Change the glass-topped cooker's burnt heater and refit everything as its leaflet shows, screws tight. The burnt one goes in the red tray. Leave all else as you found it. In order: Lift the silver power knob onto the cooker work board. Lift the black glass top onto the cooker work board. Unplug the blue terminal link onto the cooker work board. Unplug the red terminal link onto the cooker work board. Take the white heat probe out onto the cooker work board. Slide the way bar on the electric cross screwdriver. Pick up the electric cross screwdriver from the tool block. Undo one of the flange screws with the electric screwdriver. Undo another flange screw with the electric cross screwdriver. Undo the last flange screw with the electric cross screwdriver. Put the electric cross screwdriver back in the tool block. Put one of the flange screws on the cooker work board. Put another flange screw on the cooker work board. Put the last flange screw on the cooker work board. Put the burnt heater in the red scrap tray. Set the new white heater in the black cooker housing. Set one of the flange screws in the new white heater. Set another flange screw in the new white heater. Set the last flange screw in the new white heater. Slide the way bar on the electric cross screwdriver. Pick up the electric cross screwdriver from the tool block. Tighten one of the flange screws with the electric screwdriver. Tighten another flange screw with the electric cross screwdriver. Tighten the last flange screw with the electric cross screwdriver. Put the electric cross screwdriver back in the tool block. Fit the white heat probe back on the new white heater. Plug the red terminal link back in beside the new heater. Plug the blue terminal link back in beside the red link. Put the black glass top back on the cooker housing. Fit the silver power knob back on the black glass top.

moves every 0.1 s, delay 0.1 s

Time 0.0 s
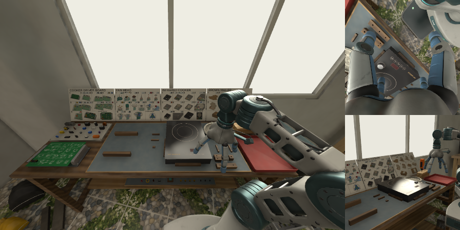C536 R550614336500600500400500496160t500407658i593500658m500593658r407500658e578557270 E498536

hold
R500498500
R500492500e500492500
R500484500e500483500
R500478500e500478500
R500473500e500478501
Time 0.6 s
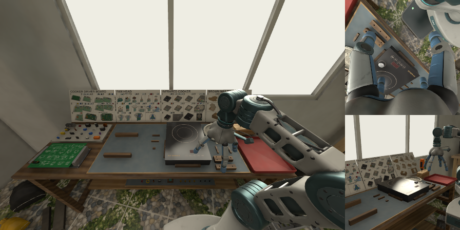C536 R550613336500600500400500496160t500407658i593500658m500593658r407500658e578558270 E498536

R500474500e500479501
R500478500e500480500
R500481500e500480500
R500480500e500480500
R500480500e500480500
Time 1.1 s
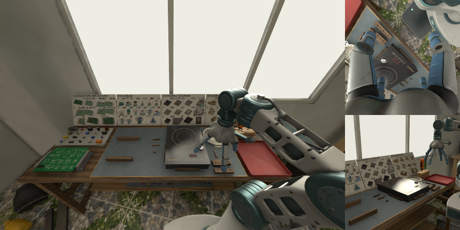C536 R550612336500600500400500496160t500407658i593500658m500593658r407500658e578558270 E498536

R500481500e500480500
R500482500e500480500
R500486500e500480499
R500493500e500487499
hold
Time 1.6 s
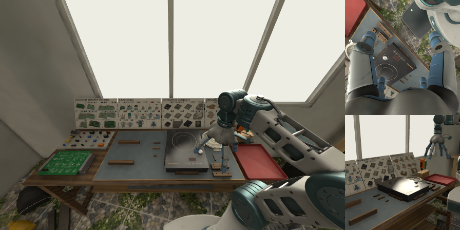C536 R550614336500600500400500496160t500407658i593500658m500593658r407500658e578558270 E498536

hold
hold
hold
hold
B499500498
B494500490
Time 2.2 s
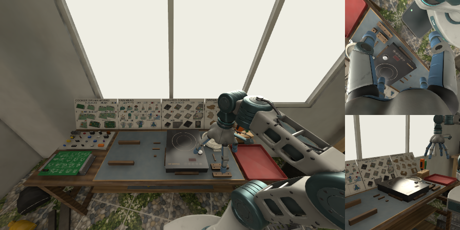C536 R550614336500600500400500496160t500407658i593500658m500593658r407500658e578557269 E498536

B488500478
B481501466
B475501455
B469501447
B465502439
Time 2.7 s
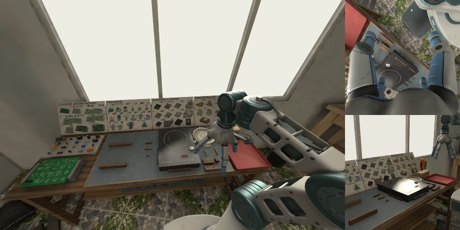C536 R550614336500600500400500496160t500407658i593500658m500593658r407500658e577557272 E498536

R501499499 B461503431
B459503428
B457503428
B456503426
B457503426
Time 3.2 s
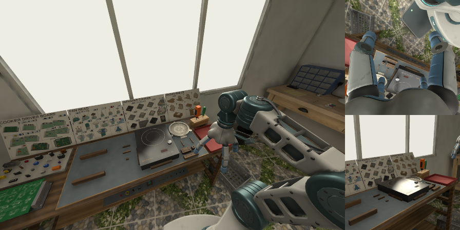C536 R551614336500600500400500496160t500407658i593500658m500593658r407500658e577557273 E498536

B459503429
B462503435
B465502442
B470502450
B476501459
